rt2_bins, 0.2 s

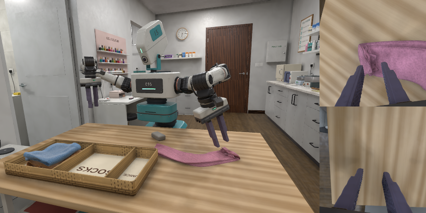R 400 -250 943, 0 0 -100, 100 5 0, 39. L 485 512 853, -25 25 -93, 68 -65 -35, 36. Base. Camera 1221 607 1137, -88 -43 -19, -44 90 -3

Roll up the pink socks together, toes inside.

0 128 128 128 128 128 128 176 111 138 136 97 95 130 178 128 128 128
